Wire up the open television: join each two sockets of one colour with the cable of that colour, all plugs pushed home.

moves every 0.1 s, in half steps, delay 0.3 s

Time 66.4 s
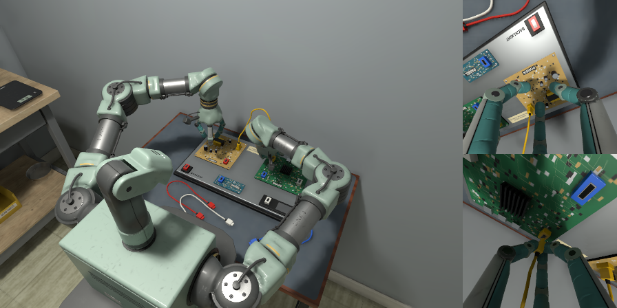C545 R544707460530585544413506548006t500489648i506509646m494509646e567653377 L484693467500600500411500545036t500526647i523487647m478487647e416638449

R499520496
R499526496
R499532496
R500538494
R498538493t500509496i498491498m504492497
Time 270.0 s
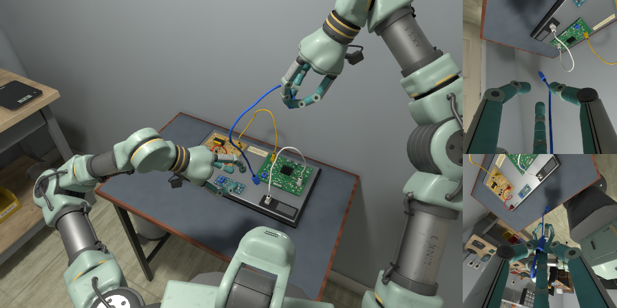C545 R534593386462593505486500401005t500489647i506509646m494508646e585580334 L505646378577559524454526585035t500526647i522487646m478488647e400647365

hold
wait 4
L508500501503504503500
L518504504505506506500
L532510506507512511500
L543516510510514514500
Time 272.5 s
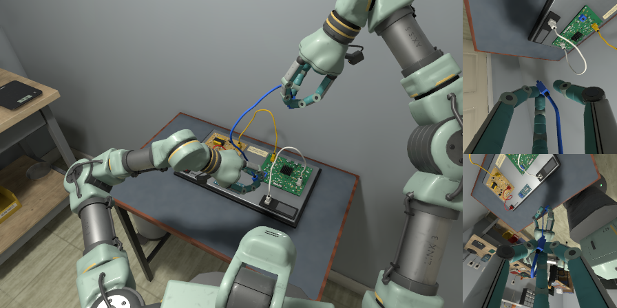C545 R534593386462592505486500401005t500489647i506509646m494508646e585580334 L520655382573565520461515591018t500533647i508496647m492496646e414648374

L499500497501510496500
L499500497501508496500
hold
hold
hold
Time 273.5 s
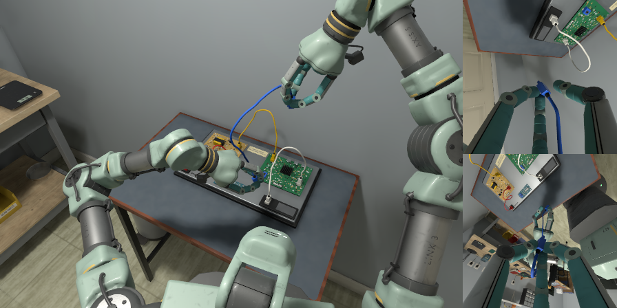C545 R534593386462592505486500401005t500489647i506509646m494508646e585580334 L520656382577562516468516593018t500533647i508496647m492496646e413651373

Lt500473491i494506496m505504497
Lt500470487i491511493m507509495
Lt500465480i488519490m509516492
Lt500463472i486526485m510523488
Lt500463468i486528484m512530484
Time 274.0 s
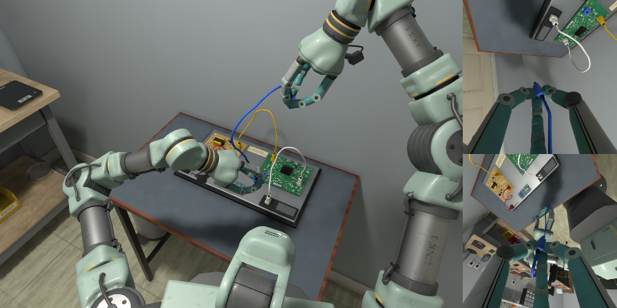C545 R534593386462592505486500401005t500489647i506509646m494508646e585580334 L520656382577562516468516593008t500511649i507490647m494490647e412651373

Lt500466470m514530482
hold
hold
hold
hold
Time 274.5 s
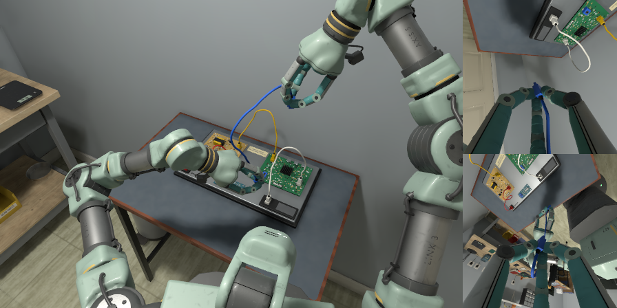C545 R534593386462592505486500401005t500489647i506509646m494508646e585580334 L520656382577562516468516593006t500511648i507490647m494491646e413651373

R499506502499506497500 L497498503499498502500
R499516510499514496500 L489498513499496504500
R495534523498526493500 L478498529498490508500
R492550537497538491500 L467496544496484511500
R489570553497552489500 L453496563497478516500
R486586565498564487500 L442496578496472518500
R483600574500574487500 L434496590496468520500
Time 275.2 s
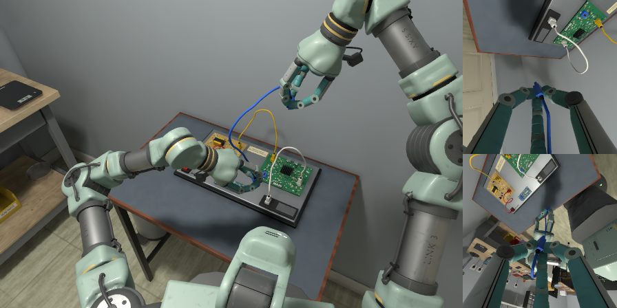C545 R534595387464593507481500402005t500489647i506509646m494508646e585581335 L518656384575564517466516593006t500511648i507491647m494491646e412650373

R481608580500580487500 L428496595495466522500
R482610584504584489500 L427496598495464522500
R482612584506586489500 L424496600495462522500
R482612584509586490500 L426496602497462522500
R482612584513586493500 L426496600497462522500
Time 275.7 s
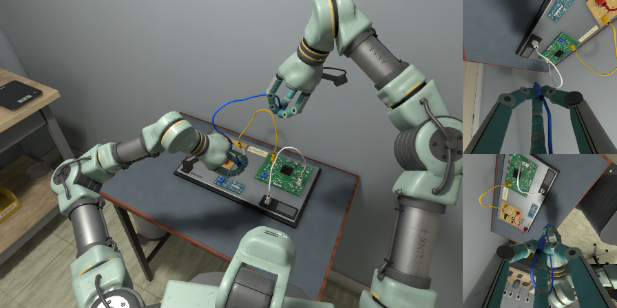C545 R532611400477596517444501417005t500489647i506509646m494508646e585587341 L507656399564572527449514585006t500511648i507491647m494491646e408644371

R482612584516584497500 L426496600500462521500
R484612585518584497500 L427496598500460521500
R484612585521584500500 L429504597502460520500
R484612585525584502500 L432512594503462518500
R483614579529582503500 L437530587503468516500
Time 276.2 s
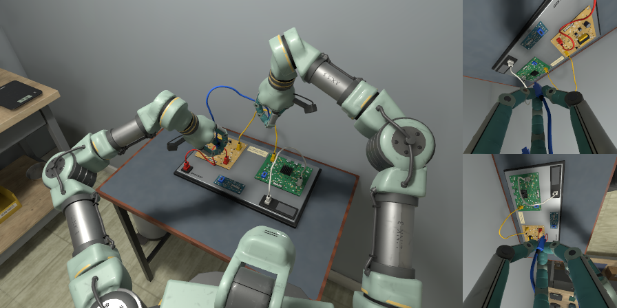C545 R528633417496596529409509460005t500489647i506509646m494508646e577596351 L492656419545581538429507570006t500511648i507491647m494491646e408637370

R483618572530578503500 L441546580502472513500
R485624560530572505500 L448568570501480511500
R489630549528564505500 L456582559502484507500
R493638536523550505500 L467590546
R495642523518538504500 L475588534
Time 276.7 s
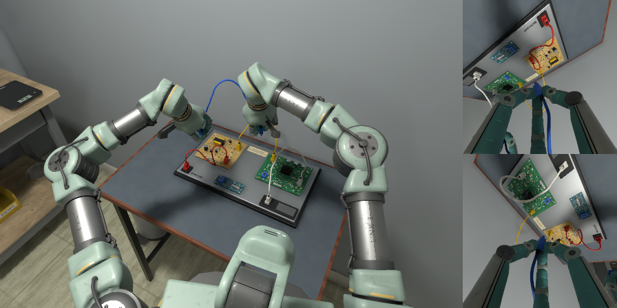C545 R525655434515590540402510514005t500489647i506509646m494508646e566609360 L479660437526584547414498552006t500511648i507491647m494491646e410634370

R498640512512524502500 L483574522
R505634506508514502500 L490558512
R513618498 L496538505
R524602491 L500522500
R535578484 L501510498
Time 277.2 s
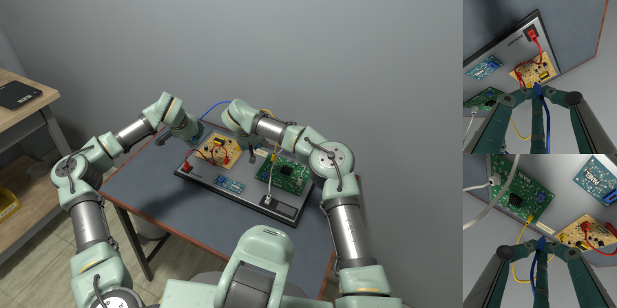C545 R524681442527585546412503547005t500489647i506509646m494508646e558626365 L471677447520585549411495546006t500511648i507491647m494491646e409643371

R543556476
R544536474
R541524475
R534516479
R526510485
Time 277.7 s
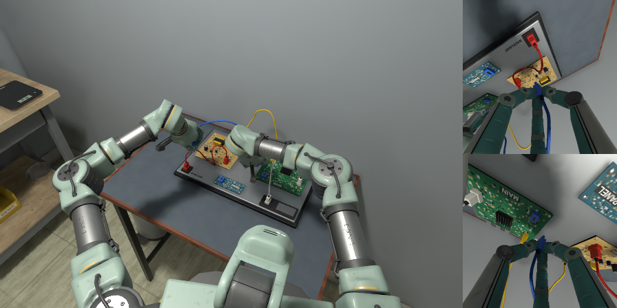C545 R528700441528584546413502549005t500489647i506509646m494508646e563638367 L471682448520585549411495545006t500511648i507491647m494491646e409646371

hold
hold
hold
hold
hold
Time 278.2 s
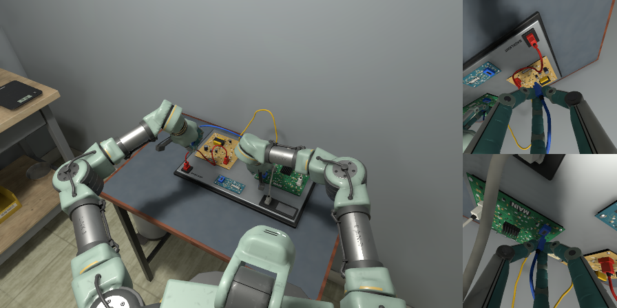C545 R534704438528584547413502549005t500489647i506509646m494508646e571639367 L471682448520585549411495545006t500511648i507491647m494491646e409646371

R503496497
R505494497 L503494497
hold
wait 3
R500498500
R497500503
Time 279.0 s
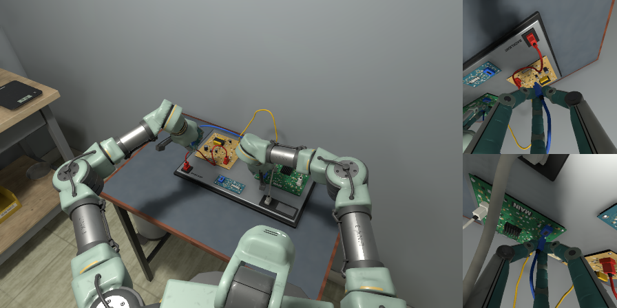C545 R534704438528584546413502549005t500489647i506509646m494508646e572639367 L471682448520585549411495545006t500511648i507491647m494491646e409646371

R497504503
R497506501
R501508498
R501508496
R501508496
R501510496
R501512496
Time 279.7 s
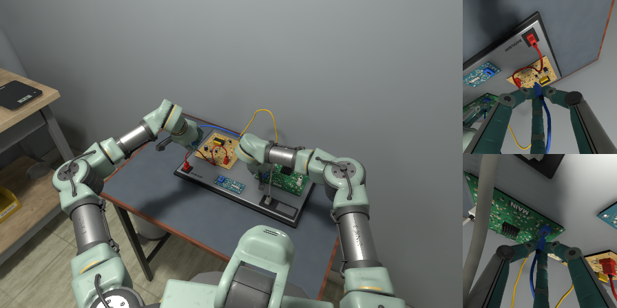C545 R534705439528584546413502549005t500489647i506509646m494508646e570640367 L471682448520585549411495545006t500511648i507491647m494491646e409646371

R501516496
R501518496
R501522496
R501526496
R502532494
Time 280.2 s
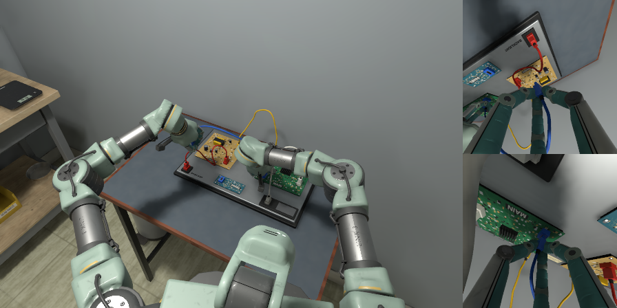C545 R534707439528584546413502549005t500489647i506509646m494508646e570641367 L471682448520585549411495545006t500511648i507491647m494491646e409646371

R502538494
R501542492
R501542492
hold
R502522494
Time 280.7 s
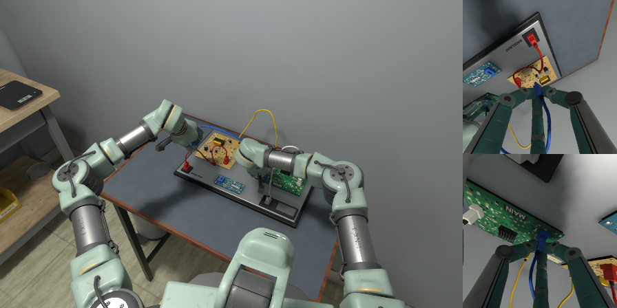C545 R534708439528583548413501549005t500488647i505508645m494508646e570643367 L471682448520585549411495545006t500511648i507491647m494491646e409646371

R502514494
R501504496
R503496497
R503494497
hold
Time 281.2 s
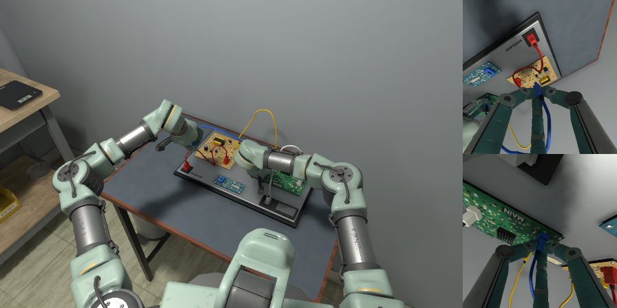C545 R534709439528583548413502549005t500488647i505508645m494508646e570644367 L471682448520585549411495545006t500511648i507491647m494491646e409646371

hold
hold
Rt500492500i512502501m488502501
Rt500483499i521507501m480506501
Rt500481498i523507500m477507500
Rt500486499i521506500m479506500
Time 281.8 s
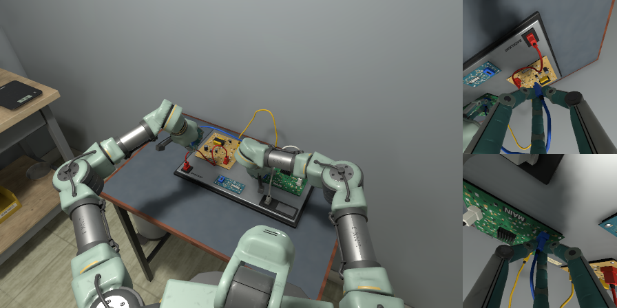C545 R534709439528584546413502549005t500488647i506508646m494508646e570643367 L471682448520585549411495545006t500511648i507491647m494491646e409646371

Rt500498500i510503500m486505499
R501496496t500503501i498499501
R499494497t500504501i493498501m497501500
R495490494m500500501
R490480493m503499501
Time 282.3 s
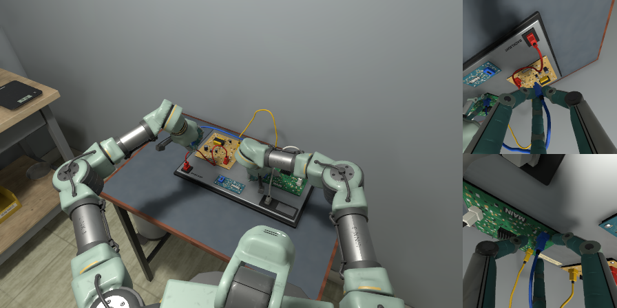C545 R534709439528584546413502549048t500470645i530515646m471515646e570643367 L471682448520585549411495545006t500511648i507491647m494491646e409646371

R483472488m504498501
R469464484m505498501
R459458478m505498500
R448454473m505498500
R443450467m504499500
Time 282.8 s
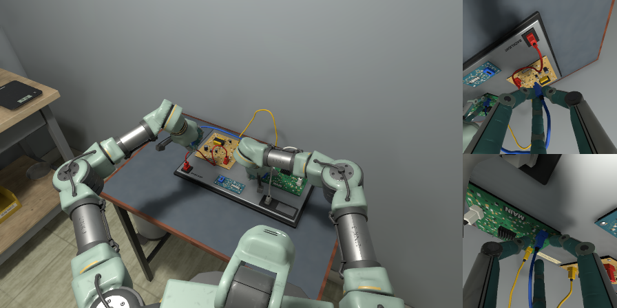C545 R533708438528584546413502549042t500474646i523513647m470516646e570641367 L471682448520585549411495545006t500511648i507491647m494491646e409646371

R440446464m503499500
R445442462m502499500
R453432462m501500500
R464422461
R474410462m499500500
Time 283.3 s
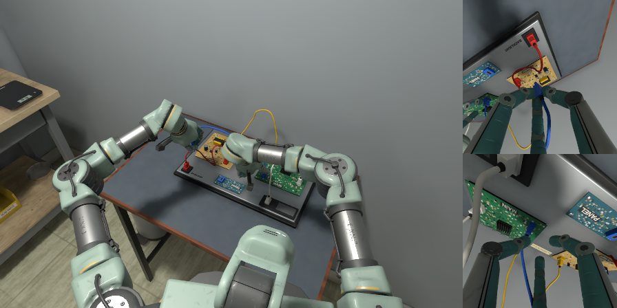C545 R523699434528584546413502549036t500474646i523513647m477513647e564635367 L471682448520585549411495545006t500511648i507491647m494491646e409646371

R482402465m499500500
R492392466
R498386468 L504498495
R505384470 L511502491
R512388468 L519508485
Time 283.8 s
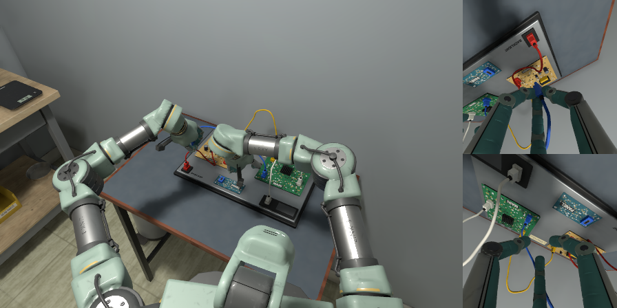C545 R515685427528584547413502549036t500474646i523513647m478513647e560625365 L471682448520585549411495545006t500511648i507491647m494491646e409646371

R524396466 L533516477
R538408460 L545524470
R556424455 L558534462
R573440450 L566540456
R588454446 L572546452
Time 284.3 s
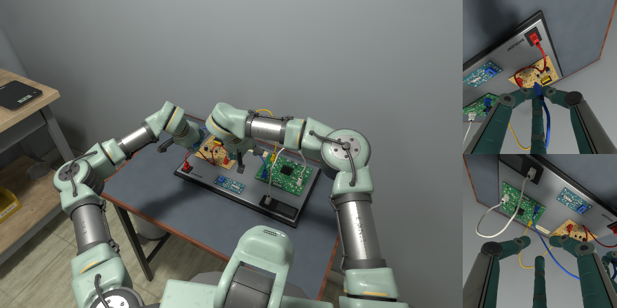C545 R516664422528584547413502549036t500474646i523513647m477513647e562611360 L472683447520585549411495545006t500511648i507491647m494491646e409647371

R598464443 L572548452
R600470442 L567554454
R598474443 L561556459
R588478448 L548556467
R575480457 L538552474
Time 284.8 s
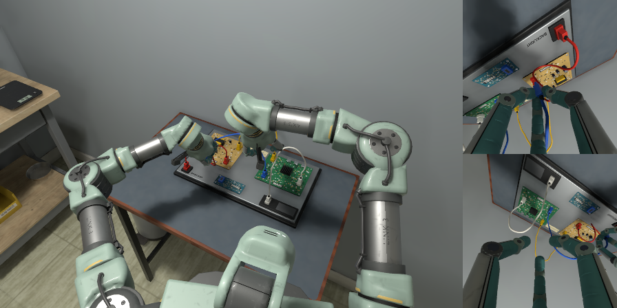C545 R529653413528584547413502549036t500474646i523513647m477513647e576602354 L484691439520585549411495545006t500511648i507491647m494491646e414651373

R557486466 L524544483
R541488475 L514532488
R524492484 L509520492
hold
hold
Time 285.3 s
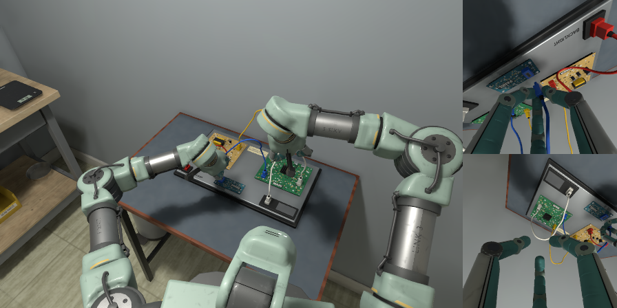C545 R545649404528584547413501549036t500474646i523513647m477513647e593598347 L493702434520585549411495545006t500511648i507491647m494491646e418658375

R501498496
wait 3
L499496497
R499498497
L498496499
hold
hold
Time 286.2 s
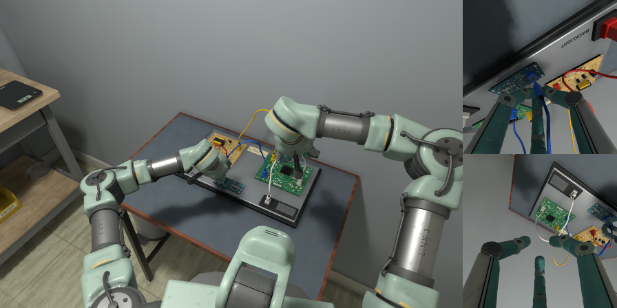C545 R548648402528584546413502549036t500474646i523513647m477513647e596598345 L494705433520585549411495545006t500511648i507491647m494491646e419660375

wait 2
L504500495
L505502491
L507506492
L504506493
L504508495
L501508496
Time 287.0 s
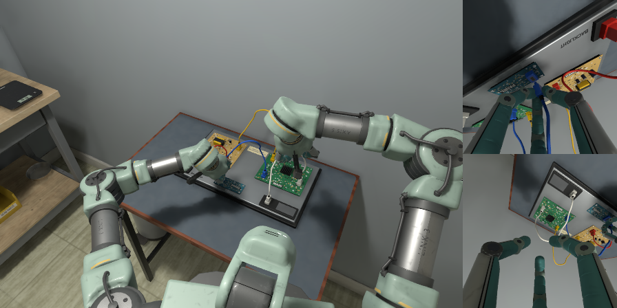C545 R548648402528584546413502549036t500474646i523513647m477513647e595598346 L494705433520585549411495545006t500511648i507491647m494491646e419660375

L501508496e502502501
L501508498
L501512498
L499516497
L499520496
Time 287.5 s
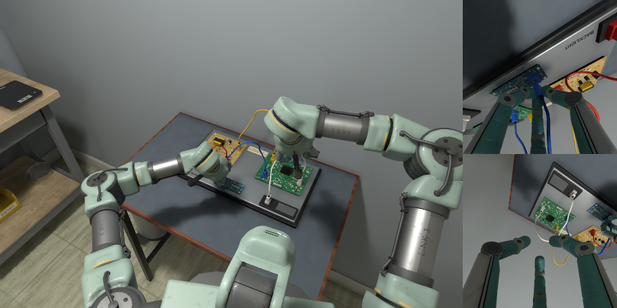C545 R548648402528584546413502549036t500474646i523513647m477513647e595598346 L495707432520585549411495545006t500511648i507491647m494491646e419661375

L499522496
L499528496
L499534496497500501500
L497538495t500490496m503508497
L498540493t500484493m504513495
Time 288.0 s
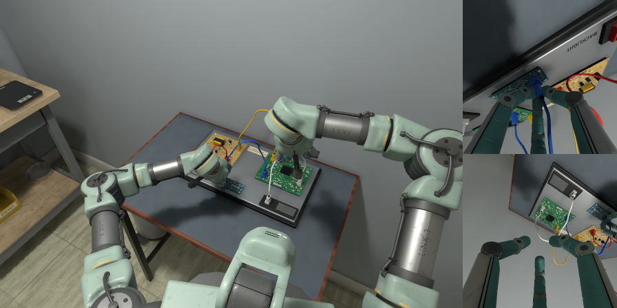C545 R548648402528584546413502549036t500474646i523513647m477513647e595598346 L495708433521584550411495545006t500511648i506491646m494492646e419661375

L497536495t500478489m506518493
L496528499t500469482m511520489
R499500502 L496516501t500463475m516521485
L496506501t500461472m517521484
L496496501
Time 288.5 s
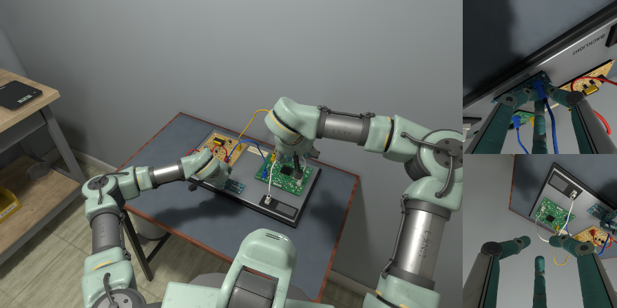C545 R548648402528584547413502549036t500474646i523513647m477513647e595598346 L495711432521584550411495546005t500515649i502495644m491495647e419663374

L497488501
L498486499
hold
hold
hold
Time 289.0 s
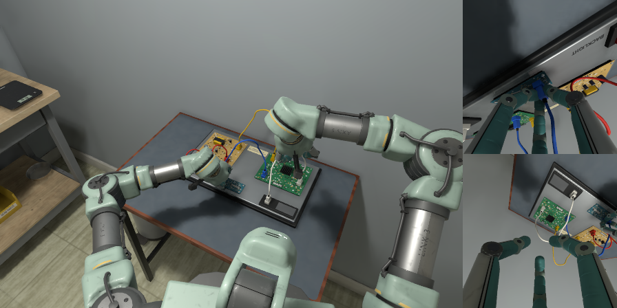C545 R548649403528584546413502549036t500474646i523513647m477513647e595598346 L495711432520585549411495546005t500514649i502494644m491494646e419663374

hold
Lt500490496i488519488m505504498
Lt500496498i496510495m501502499
Lt500500499i501500500m499500500
Lt500500499i503498500m498499499
Lt500501499i504498500m497499499
Lt500503499i504499499m496499499
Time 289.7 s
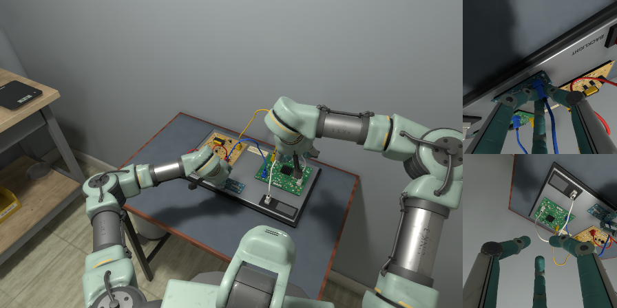C545 R548648402528584546413502549036t500474646i523513647m477513647e595598345 L495711432520585548411495546006t500516650i503494644m491494647e419662375

L499494497t500508499i510497501m491497500
L497492495t500510499i518494501m486494500
L497482491495500503500i519494501m490495500
L495472484491500503500t500503499i512497501m495497500
L491462474483500507500i503500501
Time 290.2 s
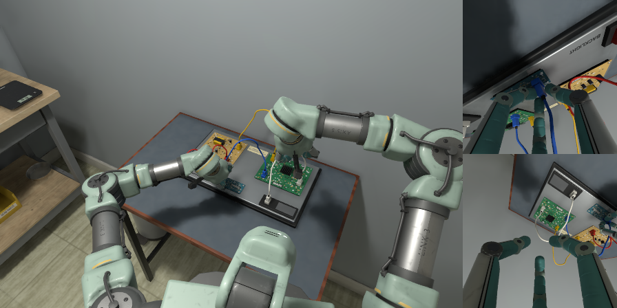C545 R548648402528584546413502549036t500474646i523513647m477513647e595598346 L495709432520585549411495545017t500520648i508490645m486491646e419662375

L487458462474500510500m501500500
L482456452464500516500
L478454443453500521500
L476448442449500522500
L478440445447500521500
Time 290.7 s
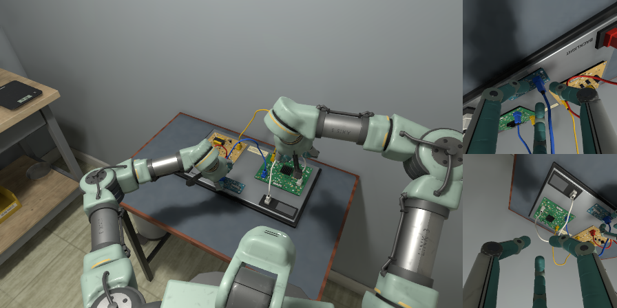C545 R548648402528584546413502549036t500474646i523513647m477513647e595598346 L493705429518588543411496546038t500526647i524486646m477487646e419657375

L479424453452500518500
L480406464459500516500
L483384476471502512500
L484368484481500507500
L486358491491500503500
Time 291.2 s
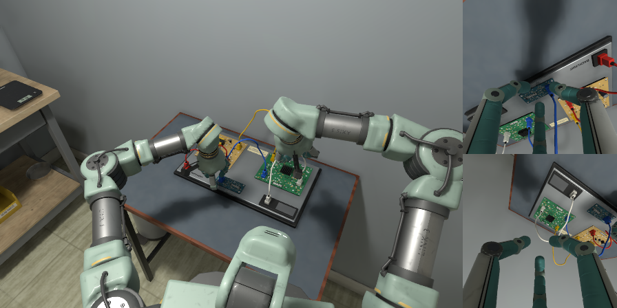C545 R548648402528584546413502549036t500474646i523513647m477513647e595598346 L489696419506599513411499547037t500526647i523487647m478487646e423644378

L487356494
L489370494
L491386495
L493414496
L495438496
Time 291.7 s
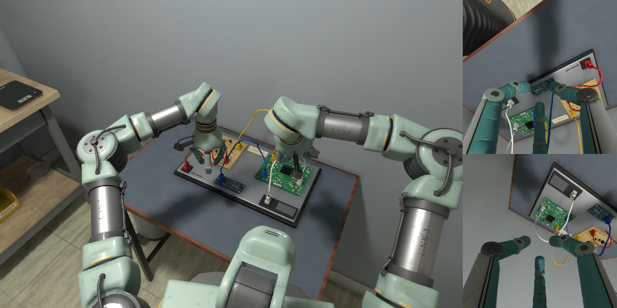C545 R548648402528584546413502549036t500474646i523513647m477513647e595598346 L485673416501600500412501547037t500526647i523487646m478487646e428626376

L497462497
hold
hold
hold
hold
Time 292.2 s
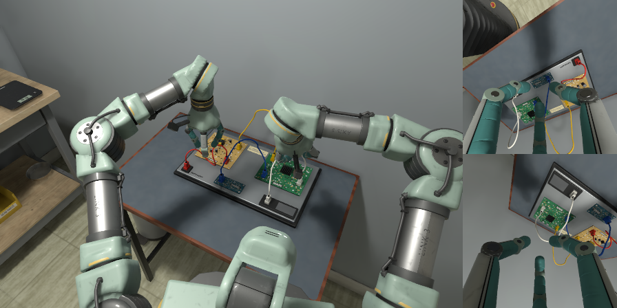C545 R548648402528584546413502549036t500474646i523513647m477513647e595598346 L484656415501600500412501547037t500526647i523487646m478487646e430614373

B500501500
B504507500
B512519500
B521533499
B528544499
B532551499
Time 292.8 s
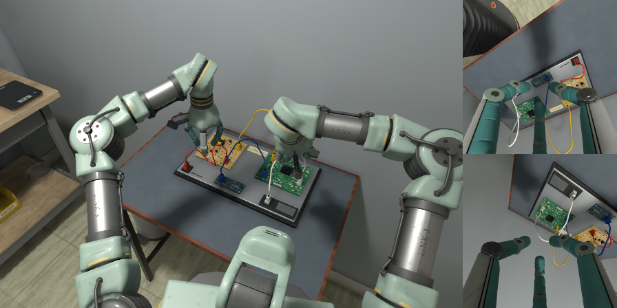C545 R548648402528584547413502549036t500474646i523513647m477513647e595598346 L484655415500600500412500547037t500526647i523487646m478487646e429614373

B533553499
B531551499
B527543499
B520532499
B511518499
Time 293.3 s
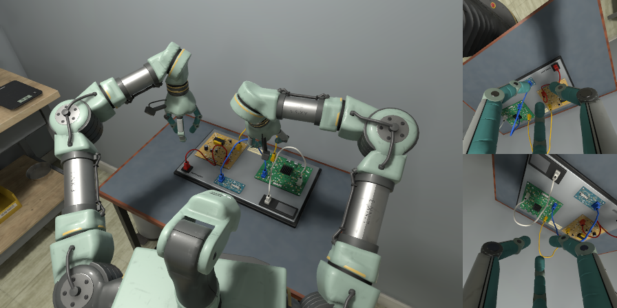C545 R528649420528584546413502549036t500474646i523513647m477513647e575598362 L464656433501600499412501547037t500526647i523487646m478487646e410614390

hold
hold
hold
hold
hold
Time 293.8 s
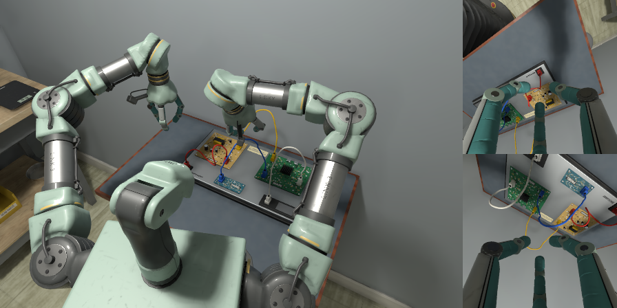C545 R515649430529584546413502550036t500474646i523513647m477513647e564598372 L451656443501600500412501547037t500526647i523487646m478487646e398613401

hold
hold
hold
hold
hold
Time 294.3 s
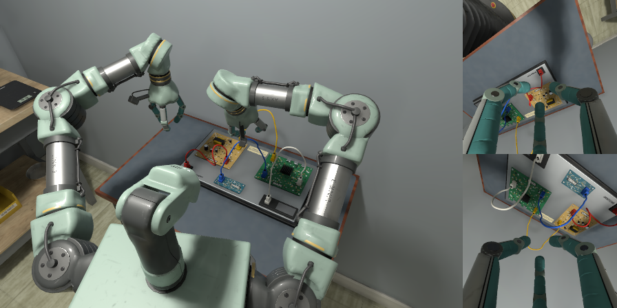C545 R516648429528584546413502550036t500474646i523513647m477513647e564598372 L452656443501600500412501547037t500526647i523487646m478487646e398614400

hold
hold
hold
R507498504496496499500
R516498509492490498500
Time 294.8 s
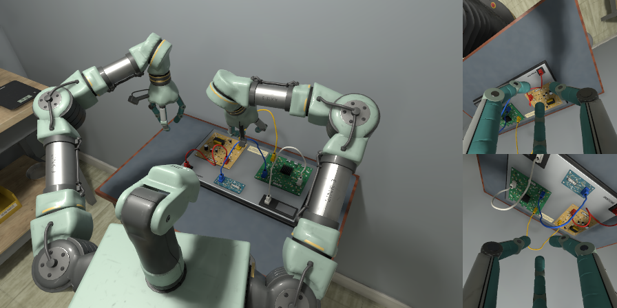C545 R517648429528584546413502550036t500474646i523513647m477513647e564598372 L453655442500600500412500547037t500526647i523487646m478487646e398614401

R532500525486478498500
R547502538480468498500
R566504557473456498500
R579504567468446496500
R587508576463436497500
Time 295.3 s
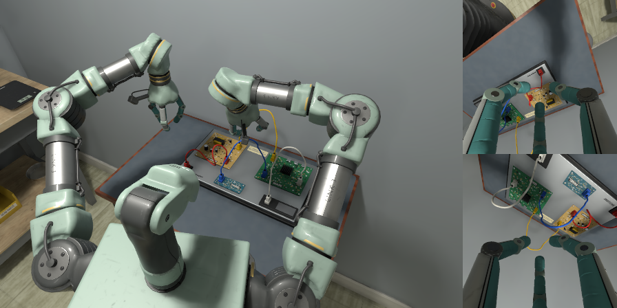C545 R518648431527585545411504546036t500474646i523513647m477513647e565598372 L452655442500600500412501547037t500526647i523487646m478487646e398614401

R588514578463432497500
R581528574467434498500
R571544567473442500500
R554568555479454500500
R540586544485466500500
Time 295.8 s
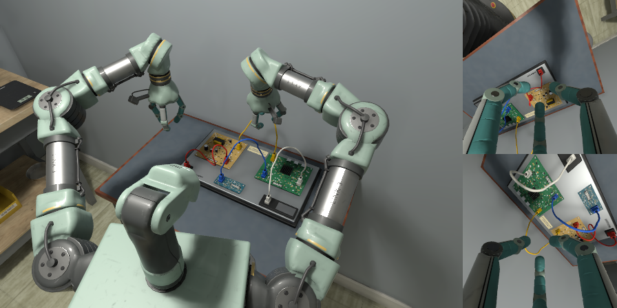C545 R530650442517592534402512517036t500474646i523513647m477513647e570604372 L453655443500600500412500547037t500526647i523487646m478487646e398614401

R525604533492478499500
R517616526
R510622520
R507622517500498500500
R506616514
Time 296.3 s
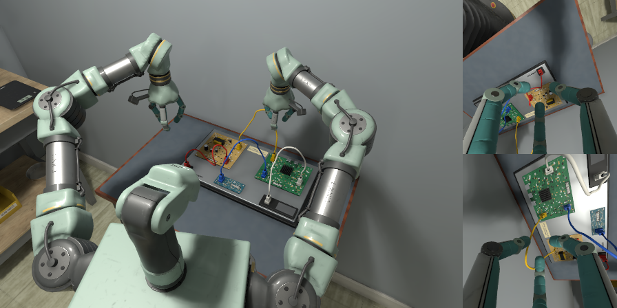C545 R542663454507597522403512480036t500474646i523513647m477513647e569613378 L453655443500600500412500547037t500526647i523487646m478487646e398614400

R504608514
R503596511
R503584509
R502568507
R503554505
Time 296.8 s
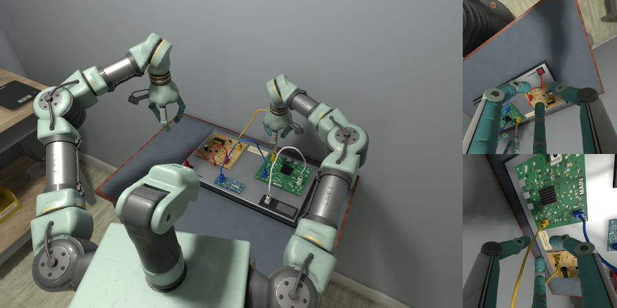C545 R544684458506597521403511478036t500474646i523513647m477513647e571627382 L453655443500600500412500547037t500526647i523487646m478487646e398614400

R501538503
R500526500
hold
R499506497
hold
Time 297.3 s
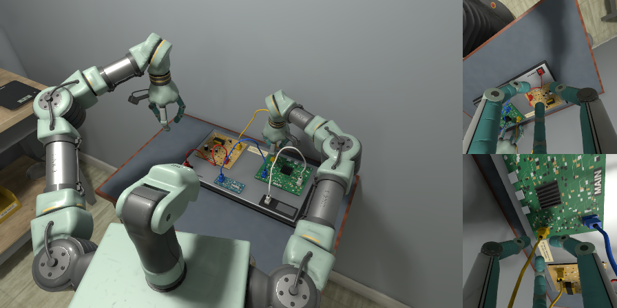C545 R544700460506597521403511478036t500474646i523513647m477513647e571635384 L453655443500600500412500547037t500526647i523487646m478487646e398614400

hold
hold
R504502499t500504500i496498500m504498500
R506504502t500512500i489494500m511494500
R506504502
R504502499t500509500
